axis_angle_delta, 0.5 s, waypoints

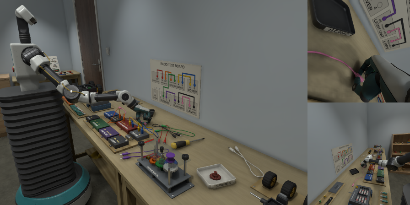R 520 -642 4, -6 -37 -93, 99 -14 0, 0, tips 21 37 106, 19 57 108, 6 45 63, -10 43 56, -22 42 51. Base. Camera -91 -1657 533, 53 79 -31, 83 -56 -3

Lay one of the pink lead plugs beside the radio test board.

position: 0.0 -0.5 -0.2; rotation: -0.84 -0.52 0.17 0.2; thumb: -0.2 1.1 -0.7; index: 0.2 -1.1 -0.6; middle: 0.0 0.1 -0.2; ring: 0.0 0.1 -0.1; little: 0.0 0.0 -0.1
base: 0.0 0.0 0.0
